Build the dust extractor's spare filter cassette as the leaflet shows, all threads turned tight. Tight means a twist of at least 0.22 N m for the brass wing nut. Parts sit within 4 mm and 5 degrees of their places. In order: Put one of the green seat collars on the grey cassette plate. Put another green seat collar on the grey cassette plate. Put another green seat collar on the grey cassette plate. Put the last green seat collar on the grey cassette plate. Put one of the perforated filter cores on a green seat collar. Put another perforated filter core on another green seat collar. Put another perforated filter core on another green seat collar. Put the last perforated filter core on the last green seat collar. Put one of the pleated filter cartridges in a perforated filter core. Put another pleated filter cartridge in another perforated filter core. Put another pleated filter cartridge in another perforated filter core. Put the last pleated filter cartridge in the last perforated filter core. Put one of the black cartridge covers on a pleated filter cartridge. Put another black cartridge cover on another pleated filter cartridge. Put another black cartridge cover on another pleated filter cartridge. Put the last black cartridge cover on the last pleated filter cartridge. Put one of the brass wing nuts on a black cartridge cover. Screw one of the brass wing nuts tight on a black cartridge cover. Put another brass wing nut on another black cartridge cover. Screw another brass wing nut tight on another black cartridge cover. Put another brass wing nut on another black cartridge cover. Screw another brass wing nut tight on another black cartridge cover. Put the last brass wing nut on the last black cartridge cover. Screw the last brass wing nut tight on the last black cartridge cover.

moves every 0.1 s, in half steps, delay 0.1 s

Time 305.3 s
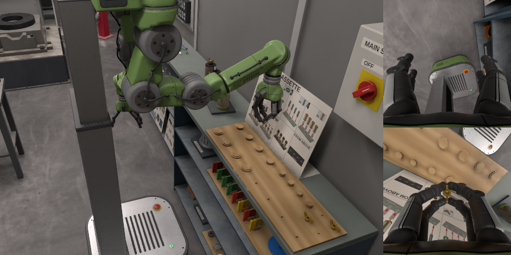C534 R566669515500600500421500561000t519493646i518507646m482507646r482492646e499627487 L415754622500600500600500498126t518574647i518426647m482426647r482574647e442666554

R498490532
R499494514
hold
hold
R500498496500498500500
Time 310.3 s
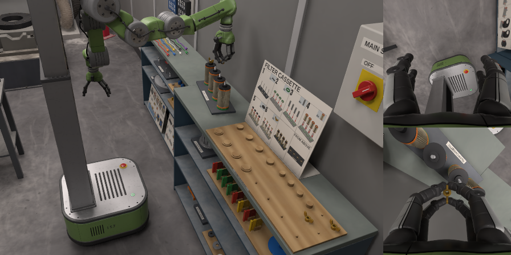C534 R538667639500600499418500558000t519493646i518508646m482507646r482492646e474612596 L357754703500600500600500498126t518574647i518426647m482426647r482574647e385666636

hold
hold
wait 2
R500500498
R500500496
hold
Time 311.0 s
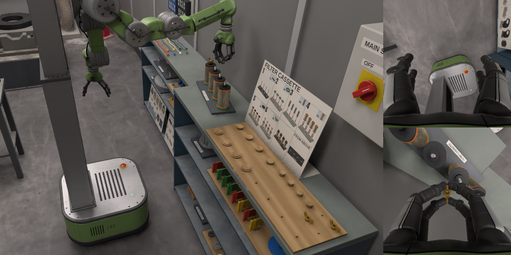C534 R538667639500600500418501558000t519493646i518508646m482507646r482492646e474613596 L357754703500600500600500498126t518574647i518426647m482426647r482574647e385666636

hold
hold
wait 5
R484498501
R468502506
R454510509
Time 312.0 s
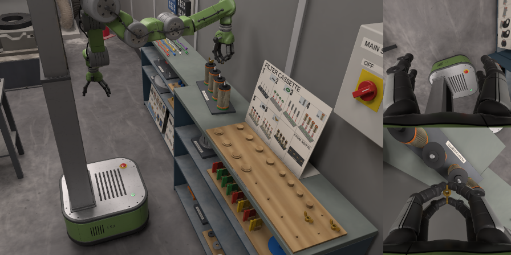C534 R535668639500600500419500558000t519493646i518508646m482507646r482492646e472615596 L357754703500600500600500498126t518574647i518426647m482426647r482574647e385666636

R455516511500498502500
R468520506
R488518501
R498518498
R500516498
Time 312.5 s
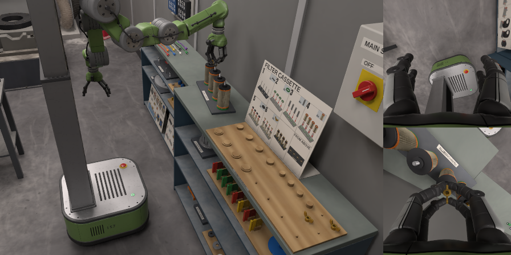C534 R529672641500600500418500557000t519493646i518508646m482507646r482492646e468619596 L357754703500600500600500498126t518574647i518426647m482426647r482574647e385666636

R498516498
R498514498502504500500
R498508498502516500500
R498504498500536500500
R498502498500568500500
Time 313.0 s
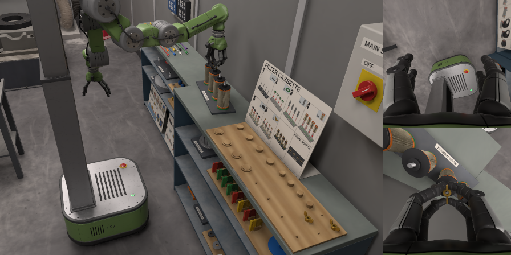C534 R529675641500600500426500567000t519493646i518508646m482507646r482492645e468622595 L357754703500600500600500498126t518574647i518426647m482426647r482574647e385666636

R498502498500596500500
R498502498500610500500
R498502498500610500500
R498502498500598500500
R498500498500580500500
